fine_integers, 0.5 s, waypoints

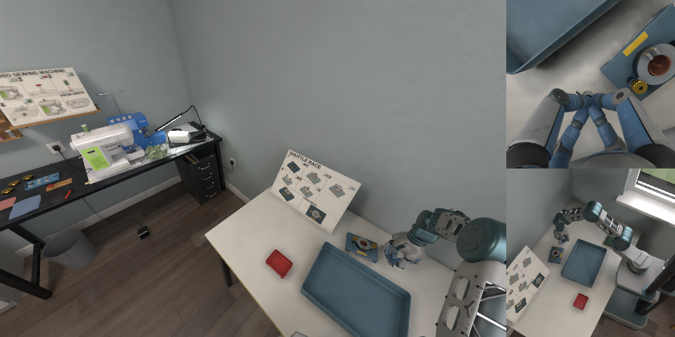R 655 -9 807, 0 0 -100, 97 24 0, 0, tips 0 -10 155, 13 0 157, 0 7 156, -15 0 156. Base. Camera 4 221 1565, 58 53 -62, 67 -74 0
65490,-861,80671,-19392,-24693,37,0,0,-995,15460,1336,0,15655,0,697,15607,-1451,0,15605,0,0,0

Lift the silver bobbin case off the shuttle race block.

65477,-927,78414,-19424,-24711,31,42,0,-325,15100,-400,0,14663,0,-854,14646,167,0,14711,1,0,0
